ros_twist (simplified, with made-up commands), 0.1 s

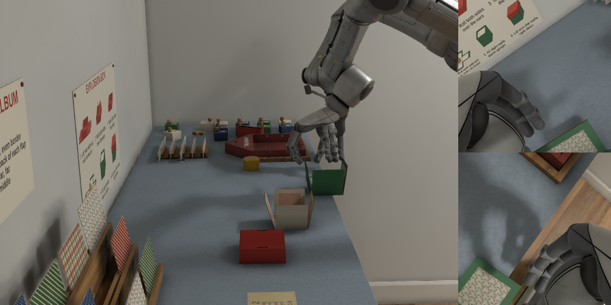R 481 -183 63, -1 71 -71, 1 -71 -71, 21, tips 16 32 134, 25 69 135, 7 70 135, -11 70 131. L 570 -22 102, 5 -5 -100, -100 -2 -5, 31, tips 15 -27 135, 25 -74 135, 7 -75 136, -12 -75 131. Base. Camera 744 1726 591, 2 -97 -26, -100 -1 -3

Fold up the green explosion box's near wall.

right_twist: {linear: {x: 0.000, y: 0.000, z: 0.000}, angular: {x: 0.00, y: 0.00, z: 0.00}}
right_gripper: {position: 0.020}
right_thumb: {thumb_x: 0.000, thumb_y: 0.000, thumb_z: 0.000}
right_index: {index_x: 0.000, index_y: 0.000, index_z: 0.000}
right_middle: {middle_x: 0.000, middle_y: 0.000, middle_z: 0.000}
right_ring: {ring_x: 0.000, ring_y: 0.000, ring_z: 0.000}
left_twist: {linear: {x: 0.001, y: -0.003, z: -0.079}, angular: {x: 0.00, y: 0.00, z: 0.00}}
left_gripper: {position: 0.031}
left_thumb: {thumb_x: 0.000, thumb_y: 0.000, thumb_z: 0.000}
left_index: {index_x: 0.000, index_y: 0.000, index_z: 0.000}
left_middle: {middle_x: 0.000, middle_y: 0.000, middle_z: 0.000}
left_ring: {ring_x: 0.000, ring_y: 0.000, ring_z: 0.000}
cmd_vel: {linear: {x: 0.000, y: 0.000}, angular: {z: 0.00}}
